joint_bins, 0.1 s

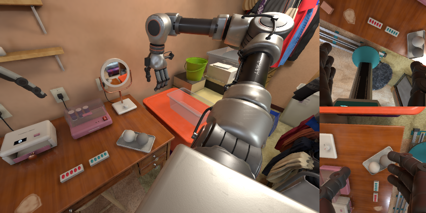R joints 12 116 -6 103 -66 85 23, 413 -516 323, 11 -3 -99, -96 25 -12, 63, tips 0 -48 145, 23 33 147, 0 33 147, -23 33 147. L joints 126 -3 -109 51 -49 98 -39, 547 -66 413, 0 0 -100, 0 -100 0, 126, tips 0 76 145, 23 -74 147, 0 -74 147, -23 -74 147. Torso joints 631. Base. Camera 97 -73 595, 43 -67 -61, -84 -54 0

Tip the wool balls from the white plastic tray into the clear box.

128 120 129 130 123 125 107 84 128 130 128 128 125 128 128 125 128 128 125 128 128 128 128 128 128 128 128 255 128 128 128 128 128 128 128 128 128 128 128 128 128 128 128 128
